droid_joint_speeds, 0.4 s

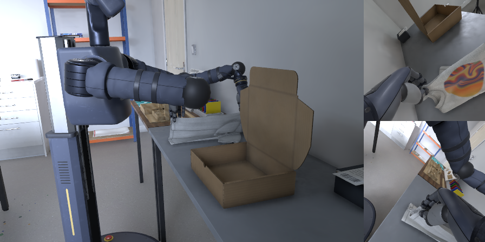R joints 81 6 -92 109 88 -46 -10, 292 181 123, -4 12 -99, -33 93 12, 0, tips 16 42 123, 22 56 125, 5 55 125, -12 50 122, -28 52 109. L joints 62 42 -44 70 85 -87 -53, 609 296 115, -4 12 -99, -33 93 12, 0, tips 17 -47 121, 21 -60 125, 4 -55 124, -12 -52 122, -28 -54 109. Torso joints 637. Base. Camera 419 -1044 433, -7 96 -25, 100 7 -4

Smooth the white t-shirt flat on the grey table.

[0.13, -0.22, 0.05, -0.12, 0.05, -0.15, 0.15, 1.00, 0.000, 0.000, 0.000, 0.000, 0.000, 0.000, 0.000, 0.000, 0.000, 0.000, 0.000, 0.000, 0.000, 0.000, 0.000, -0.02, 0.11, 0.12, 0.00, 0.15, -0.05, -0.09, 1.00, 0.000, 0.000, 0.000, 0.000, 0.000, 0.000, 0.000, 0.000, 0.000, 0.000, 0.000, 0.000, 0.000, 0.000, 0.000, 0.000, 0.000, 0.000, 0.000]
